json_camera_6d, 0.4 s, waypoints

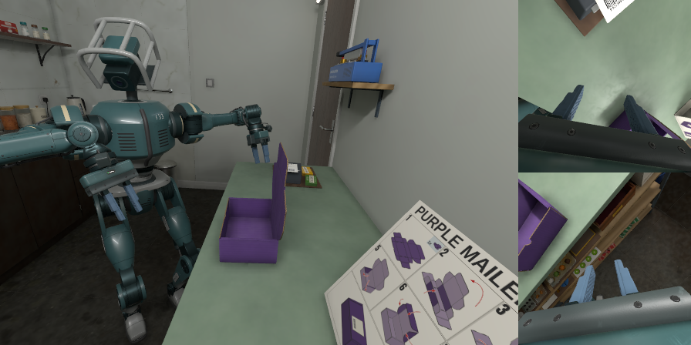R -331 99 605, 40 90 16, -59 39 -71, 34. L 13 -53 1033, 19 98 10, 53 -2 -85, 68. Base. Camera 469, 5 -93 -36
{"right": {"position": [-0.331, 0.099, 0.605], "rotation": [0.701, -0.186, -0.689, -0.591, 0.388, -0.707], "gripper": 0.034}, "left": {"position": [0.013, -0.053, 1.033], "rotation": [0.826, -0.220, 0.520, 0.530, -0.015, -0.848], "gripper": 0.068}, "base": [0.000, 0.000, 0.000]}

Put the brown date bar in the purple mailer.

{"right": {"position": [-0.331, 0.099, 0.605], "rotation": [0.701, -0.186, -0.689, -0.592, 0.388, -0.707], "gripper": 0.034}, "left": {"position": [0.044, -0.071, 1.080], "rotation": [0.341, -0.212, 0.916, 0.921, -0.123, -0.371], "gripper": 0.068}, "base": [0.000, 0.000, 0.000]}
